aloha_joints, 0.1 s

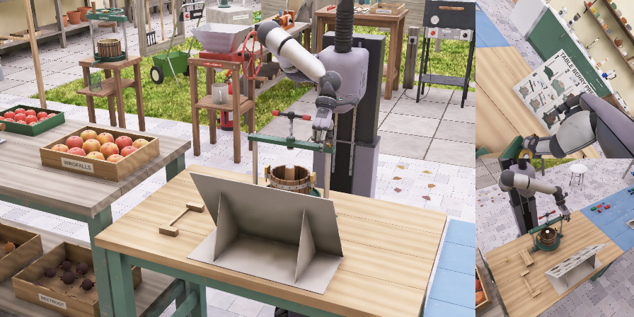R joints 128 11 58 101 85 57 -90, 503 83 270, 1 1 -100, 100 3 1, 35, tips 27 4 104, 13 66 105, 6 36 62, -9 34 55. Torso joints 779. Base. Camera 2060 545 938, -82 -40 -40, -43 90 -2
[2.241, 0.187, 1.020, 1.763, 1.478, 1.003, -1.563, 0.43, 0.027, 0.004, 0.104, 0.013, 0.066, 0.105, 0.006, 0.036, 0.062, -0.009, 0.034, 0.055, 0.779, 0.000, 0.000, 0.000]

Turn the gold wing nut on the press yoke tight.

[2.237, 0.205, 1.009, 1.760, 1.470, 0.996, -1.585, 0.23, 0.007, 0.030, 0.101, 0.012, 0.067, 0.105, 0.006, 0.036, 0.062, -0.009, 0.034, 0.055, 0.779, 0.000, 0.000, 0.001]
